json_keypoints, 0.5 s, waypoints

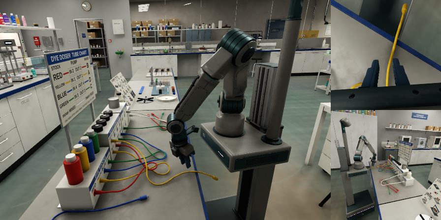R 343 129 59, -23 -10 -97, -40 92 0, 25. Base. Camera 581 835 599, -20 -91 -35, -97 22 -3
{"arm": {"points": [370.3, 141.4, 174.7, 351.6, 108.5, 58.5, 333.6, 150.2, 58.5]}, "base": [0.0, 0.0, 0.000]}

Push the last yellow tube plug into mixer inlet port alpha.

{"arm": {"points": [360.7, 139.1, 148.1, 331.5, 113.9, 32.3, 327.5, 159.1, 32.3]}, "base": [0.2, 0.0, 0.000]}
